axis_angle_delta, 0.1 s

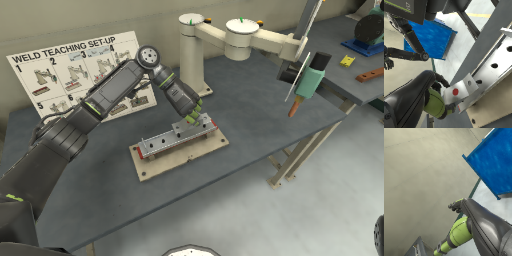R 379 -462 447, 81 -58 -8, -57 -81 11, 96, tips 15 -12 123, 21 106 124, 4 106 125, -13 107 122, -28 104 102. L 518 78 134, 32 -43 -85, 80 61 -1, 22, tips 14 -22 124, 19 -72 125, 6 -46 62, -10 -43 56, -22 -42 51. Base. Head 10 50. Camera 99 12 584, 63 11 -77, 17 -98 0

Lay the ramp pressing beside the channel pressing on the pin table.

right position: 0.0 0.0 0.0; rotation: -0.96 -0.21 0.20 0.1
left position: 0.1 -0.2 -0.4; rotation: 0.07 -0.13 -0.99 0.9; gripper: 0.7; thumb: 0.6 -3.8 -1.5; index: 0.2 3.8 -1.6; middle: 0.0 0.0 0.0; ring: 0.0 0.0 0.0; little: 0.0 0.0 0.0
base: 0.0 0.0 0.0
head: -0.1 0.0
